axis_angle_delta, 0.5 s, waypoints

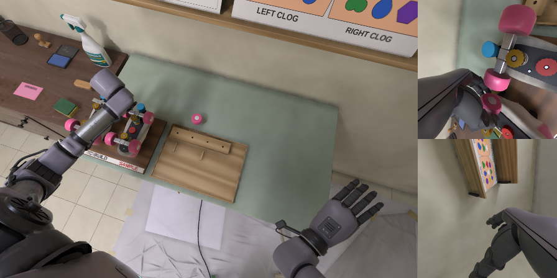R 444 -255 299, 75 -49 -44, 58 16 80, 96, tips 15 -12 123, 26 105 124, 5 106 125, -16 106 122, -40 102 103. L 345 578 155, -50 49 -72, -84 -8 53, 44, tips 15 -17 124, 23 -77 125, 5 -76 125, -12 -43 56, -28 -40 50. Base. Head 33 69. Camera 207 30 869, 30 20 -93, 54 -84 0

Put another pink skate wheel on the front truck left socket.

right position: 0.0 0.0 0.0; thumb: 0.0 0.0 0.0; index: 0.0 0.0 0.0; middle: 0.0 0.0 0.0; ring: 0.0 0.0 0.0
left position: 0.0 0.0 -0.1; gripper: 5.7; thumb: 0.0 0.7 0.0; index: 0.0 -0.7 0.0; middle: 0.0 -0.6 0.0; ring: 0.0 0.2 0.5; little: 0.0 0.1 0.4
base: 0.0 0.0 0.0
head: -0.2 -0.1
